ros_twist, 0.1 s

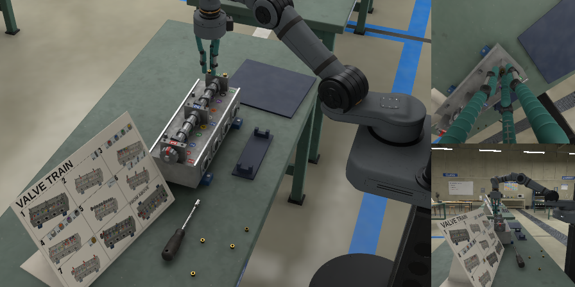R 667 -156 174, 0 0 -100, -3 -100 0, 20. Base. Camera 57 1404 1320, 27 -70 -66, -93 -36 1

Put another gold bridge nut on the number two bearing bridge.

twist: {linear: {x: -0.035, y: 0.067, z: 0.130}, angular: {x: 0.00, y: -0.01, z: 0.40}}
gripper: {position: 0.020}
cmd_vel: {linear: {x: 0.000, y: 0.000}, angular: {z: 0.00}}
